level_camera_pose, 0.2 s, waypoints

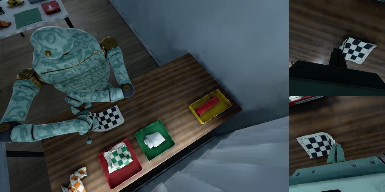R -342 859 162, -14 99 8, -87 -8 -49, 4. L -396 860 265, -3 99 -13, 86 9 50, 4. Base. Camera 1005, 0 91 42, 100 0 0
R415715291486599508413492451004 L401715316497599487586509550004 B500500500

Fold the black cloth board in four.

R419716293485599507413490451003 L405716319494599489586511550004
